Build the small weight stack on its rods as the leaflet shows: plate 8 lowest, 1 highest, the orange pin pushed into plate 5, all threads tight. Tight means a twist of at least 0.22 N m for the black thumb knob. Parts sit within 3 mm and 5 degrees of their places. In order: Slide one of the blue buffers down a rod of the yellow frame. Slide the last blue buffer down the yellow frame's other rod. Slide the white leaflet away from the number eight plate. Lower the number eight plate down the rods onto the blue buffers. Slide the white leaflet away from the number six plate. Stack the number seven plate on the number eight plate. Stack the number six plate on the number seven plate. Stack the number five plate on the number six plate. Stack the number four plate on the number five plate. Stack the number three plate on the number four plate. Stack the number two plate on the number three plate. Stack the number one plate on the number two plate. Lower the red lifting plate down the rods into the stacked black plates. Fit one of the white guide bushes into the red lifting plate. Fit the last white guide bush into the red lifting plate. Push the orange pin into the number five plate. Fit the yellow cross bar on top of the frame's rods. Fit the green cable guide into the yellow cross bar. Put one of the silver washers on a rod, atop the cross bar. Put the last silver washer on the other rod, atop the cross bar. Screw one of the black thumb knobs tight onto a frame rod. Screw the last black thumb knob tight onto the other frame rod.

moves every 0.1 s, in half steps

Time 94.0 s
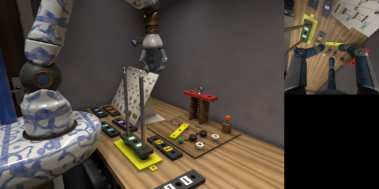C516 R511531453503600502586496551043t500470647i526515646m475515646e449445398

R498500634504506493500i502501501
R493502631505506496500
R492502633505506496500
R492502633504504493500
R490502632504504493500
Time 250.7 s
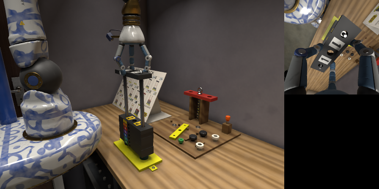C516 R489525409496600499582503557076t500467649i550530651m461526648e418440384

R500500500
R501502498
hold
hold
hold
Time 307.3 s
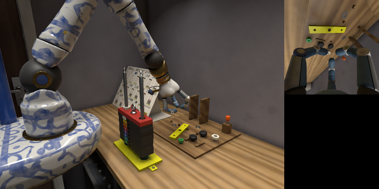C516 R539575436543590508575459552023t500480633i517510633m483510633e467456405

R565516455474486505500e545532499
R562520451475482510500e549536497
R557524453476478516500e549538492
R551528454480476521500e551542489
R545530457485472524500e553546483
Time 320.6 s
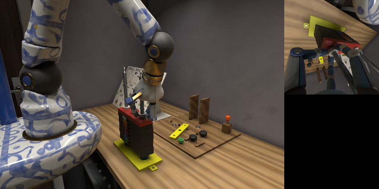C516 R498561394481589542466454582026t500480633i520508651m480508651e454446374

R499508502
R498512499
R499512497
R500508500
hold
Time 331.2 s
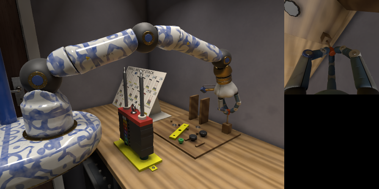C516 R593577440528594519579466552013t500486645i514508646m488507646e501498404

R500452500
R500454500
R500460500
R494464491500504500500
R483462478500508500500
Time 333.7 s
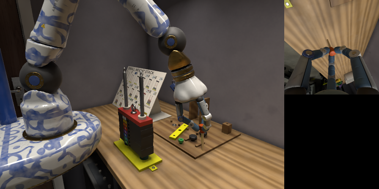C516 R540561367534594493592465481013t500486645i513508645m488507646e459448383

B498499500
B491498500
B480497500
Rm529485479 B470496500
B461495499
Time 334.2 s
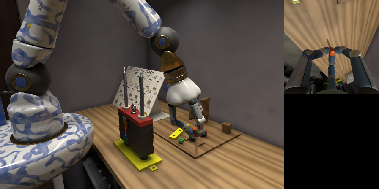C516 R533561361534594493592466481013t500486645i513508645m488507646e453448378

B453494499
B445493499
R497498498 B440492499
B435491499
B433490500
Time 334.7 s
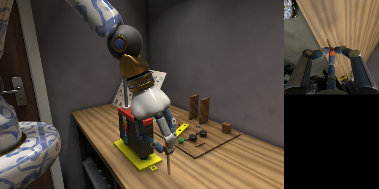C516 R509561340534594493592466481013t500486645i513508645m488507646e431448359

B431490500
B432491499
B435491499
B438491499
B444492499
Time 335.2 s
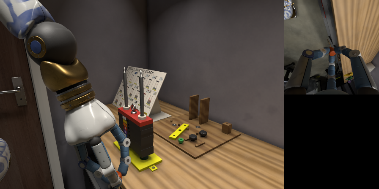C516 R482561317534594493592465481013t500486645i513508645m488507646e404448336

B451494499
B459495500
B470496500
B480497500
B490498500
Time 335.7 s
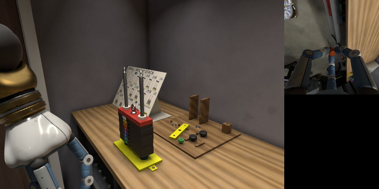C516 R469561306534594493592465480013t500486645i513508645m488507646e389448323

hold
hold
hold
hold
hold
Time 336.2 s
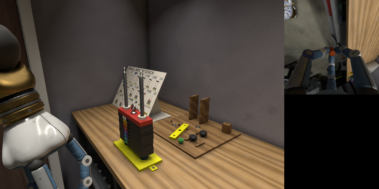C516 R469561306534594493592466480013t500486645i513508645m488507646e388448322

R502502504502502501500
R507506511503506502500
R515514521507512504500
R521522531510518506500
R525528543515526507500e540522508
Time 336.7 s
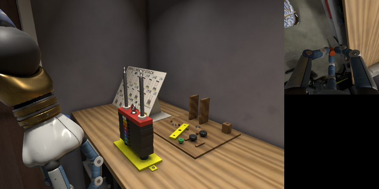C516 R471564310530595494591470471013t500486645i513508645m488507646e393450324

R530534555521532508500e544526501
R530536563524538510500e546530490
R526536565527540509500e542528477
R521532562531540507500e535524462
R515530560533542504500e528522449
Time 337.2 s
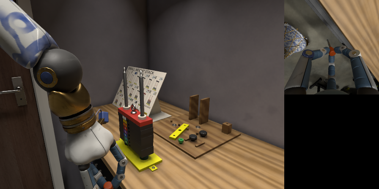C516 R478574328522597509574490434013t500486645i513508645m488507646e404457321

R513528564537544501500e523522439
R508528568542546497500e519522430
R502526569545552492500e515526422
R497522566544552489500t500521488m529486479e510526426
R495516558538546488500e508522444
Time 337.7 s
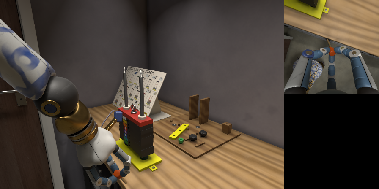C516 R480581347535589530537517409013t500486645i513508645m488507646e409464305

R494512548532536486500
R491510546530532485500e509504512
R485512547528532484500e510496557
R482510550529532483500e508492587
R482508545527530483500e508496598
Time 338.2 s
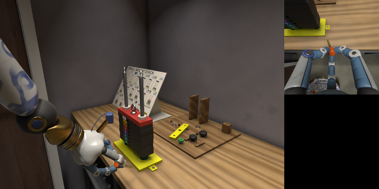C516 R477584360556573539513538409013t500486645i513508645m488507646e412465312

R482504541523528481500e507504600
R480504541521528480500e508514603
R475504541521528477500e507524605
R472504542519528476500e505532604
R468502541516526477500e501538602
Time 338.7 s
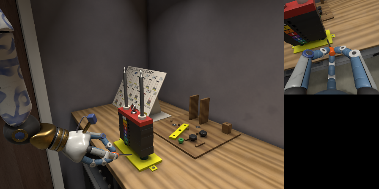C516 R472584371577554535499556417013t500486645i513508645m488507646e414469339

R466500540514522478500e497540597
R463498538514518478500e491542593
R462498535512514479500e488540582
R465496530509510482500e485536568
R468496525507506485500e485530556
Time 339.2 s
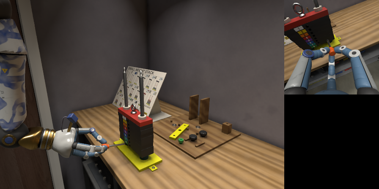C516 R462583380588536530500565424013t500486645i514508645m488507646e411478360

R475496518505504489500e486524543
R483498513504502493500i471485479e490516529
R491500506
R497498501499500497500
R500498500
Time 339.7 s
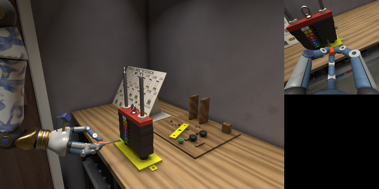C516 R459582382590531530502567425013t500486645i513509645m488507646e409482367

hold
hold
R492498505507500500500
R488498509514502499500
R487498511514502499500
R488498509513500498500
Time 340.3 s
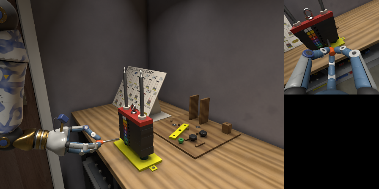C516 R457582384591528531501572431013t500486645i513509645m488507646e410483367

hold
R497500501503500499500
hold
hold
R509504505
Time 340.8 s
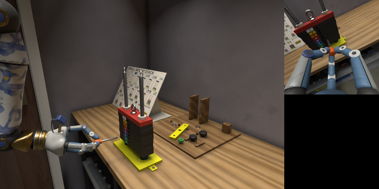C516 R456582385591527532502574433013t500486645i513509645m488507646e410484368

R518510513
R527518521
R531522526
R524518522
R515510514
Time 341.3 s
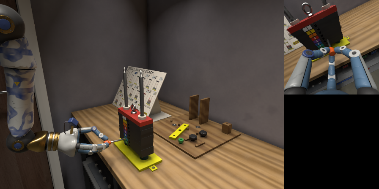C516 R463586390591527532502574433013t500486645i513509645m488507646e412488369

R506506506
R502502501m530487479
hold
hold
R501500505502498497500
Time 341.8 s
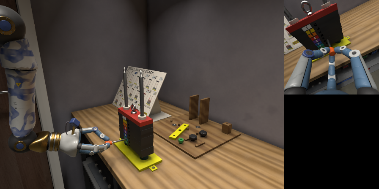C516 R463587391591526532502574433013t500487645i513509645m488507646e412489369

R504500512504496493500t500515492i477488485m524490485
R507500516505496491500t500513493i479489487m522491487
R506502518505496491500
R510502515504496493500t500514493
R514500511
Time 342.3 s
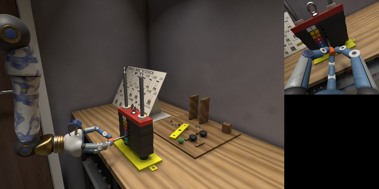C516 R466587395591519536509577436013t500486646i514509645m488508646e413494371

R514498508
R510498506
R505500503
R502500501
hold
hold
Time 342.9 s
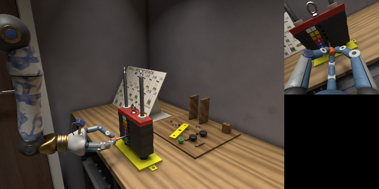C516 R468587396591519537510577436013t500486646i514508645m488507646e414494370

R507500504
R514500508
R519498511
R522498514e495496504
R521498512e495496504
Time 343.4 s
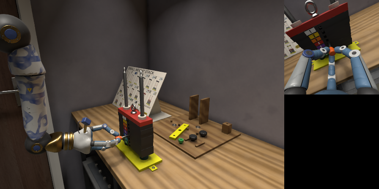C516 R472587399591519537510577436013t500486646i514508645m488508646e414494370

R515500509t500515492i477488485m524490485
R509500505t500514492i478489486m522491486
hold
Rt500514493
hold
R500498500
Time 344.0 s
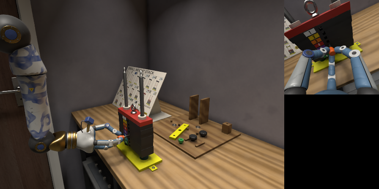C516 R474587400591519537510577436013t500486646i514508645m488507646e413494371

R505498503
R512500507
R519500511
R522498514
R521498512
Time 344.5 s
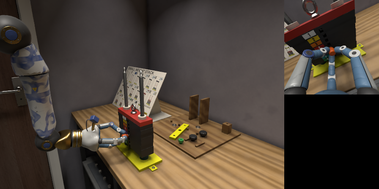C516 R478587403591519537510577436013t500486646i514508645m488507646e414495370

R515500509
R509500505t500516491i476488484m525489484
Rt500519489i473486481m527487481
Rt500521488i470485478m529486479
hold
Rt500515492i477488485m523489486
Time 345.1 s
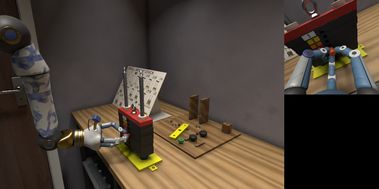C516 R478587403591519537509577436013t500487645i514509645m488508646e414495370

Rt500505498i492495496m508496496
Rt500499500i501500500m499500500
Rt500498500
Rt500498500i501500500m499500500
Rt500498500i501501500m499501500
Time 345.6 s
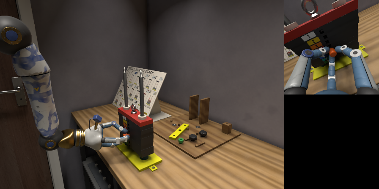C516 R479587404591519537510577436017t500485646i516510646m486509646e414495370

Rt500493500i504502499m495503499
Rt500490501i507504500m492505500
Rt500489501i505502500m493503500
Rt500491502i502501501m496501501
Rt500492502
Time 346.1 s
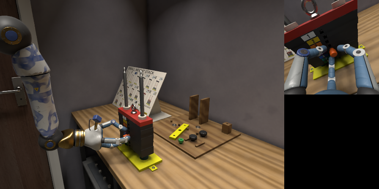C516 R479587403591519537510577436033t500476645i522513646m478512646e414495370

Rt500493502
hold
hold
R488498493t500494503
R471498482
R455490470t500500501
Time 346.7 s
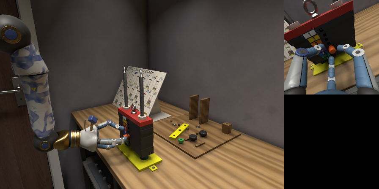C516 R475587401591519537510577436038t500469648i522513647m478512647e414494370

R450482467t500505499
R461478476
R478478486
R491486495
hold
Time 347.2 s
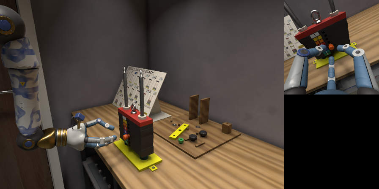C516 R468582396591519537510577436035t500474647i522513647m478512647e412489369

hold
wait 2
R498500503501500503500e494496506
R494502513500496507500e489490507
R489506530499492513500e481482507
R481510547497490520500e477474507
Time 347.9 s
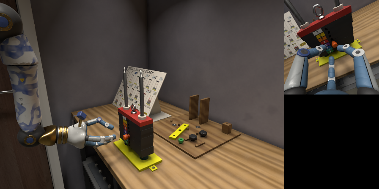C516 R466583400589524539508577437035t500474647i522513647m478512647e410487370

R473510561496486526500e470466507
R460510569494482529500e461458507
R447508575491478534500e453452504
R430506581488474539500e446444500
R413500578484472542500e442440495
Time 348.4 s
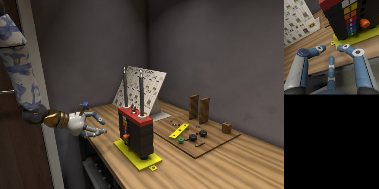C516 R451587421567553552497572431034t500474647i522513647m478512647e399476372

R397494569478472543500e438440490
R383488558474470543500e434438486
R374480542470470542500e435440479
R369470523466470540500e435444472
R371462504465470535500
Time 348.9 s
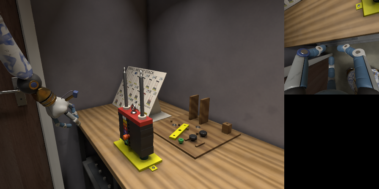C516 R417583432529584546496549413034t500474647i522513647m478512647e381461368

R377456483461472530500
R388452469460476527500
R399446458460478523500e454464460
R415446451462480517500e464470459
R428448449465484511500e471476463
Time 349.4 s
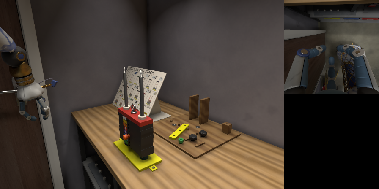C516 R389570420505598518509517402034t500474647i522513647m478512647e367450358

R442452453469488509500e475482471
R458458458474490508500e481486477
R471468466481492505500
R483480478486494503500
R492492490
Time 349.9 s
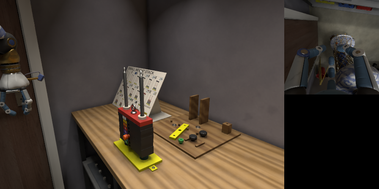C516 R380561411501600501516501401034t500474647i522513647m478512647e362446351

hold
hold
hold
B501500500
R500498500 B504499500
B509499500
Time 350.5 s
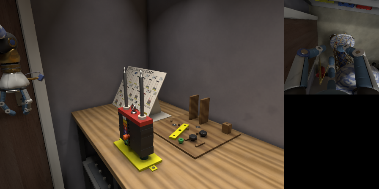C516 R381561411500600500516500401034t500474647i522513647m478512647e363446351

B515498500
B521498500
B525497500
B529496500
B533496500
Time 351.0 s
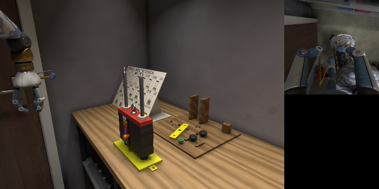C516 R391561416500600500516500401034t500474647i522513647m478512647e373446356

B538496500
B541495500
B544495500
B545495500
B547494500
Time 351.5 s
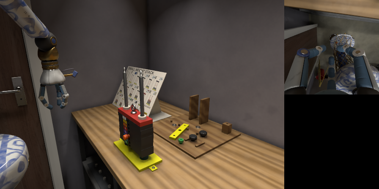C516 R411561426500600500516500401034t500474647i522513647m478512647e393446366

B548494500
B549494499
B548495499
B547495500
B546495500
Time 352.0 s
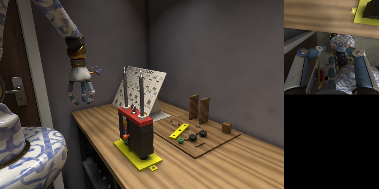C516 R435561437500600500515500401034t500474647i522513647m478512647e416446377

B543494500
B540495500
B538496500
B534496500
B530496500
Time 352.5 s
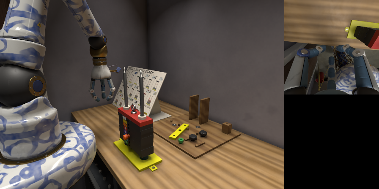C516 R454561446500600500515500401034t500474647i522513647m478512647e436446386

B526497500
B521498500
B516498500
B510498500
B505499500
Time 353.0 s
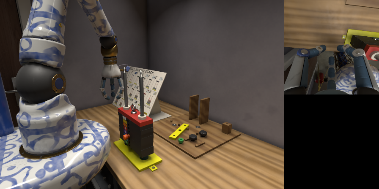C516 R463561451500600500516500401034t500474647i522513647m478512647e445446391

hold
hold
hold
R514500499500496500500
R532500498500492500500
